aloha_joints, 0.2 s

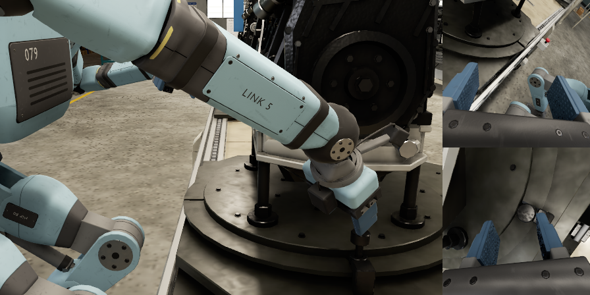R joints 105 45 -132 86 128 -30 163, 712 -313 764, 33 46 -83, 59 -78 -20, 52. L joints -31 58 24 137 -65 48 -35, 372 321 861, 38 -87 -31, -83 -47 29, 94. Torso joints 115. Camera 538 -936 1045, -3 96 -28, 100 3 -1
[-0.540, 1.009, 0.427, 2.392, -1.142, 0.846, -0.612, 1.00, 1.841, 0.779, -2.308, 1.504, 2.242, -0.520, 2.837, 0.55, 0.115]

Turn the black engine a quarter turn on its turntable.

[-0.538, 1.011, 0.425, 2.392, -1.143, 0.845, -0.611, 1.00, 1.757, 0.915, -2.184, 1.610, 2.287, -0.474, 2.678, 0.58, 0.115]
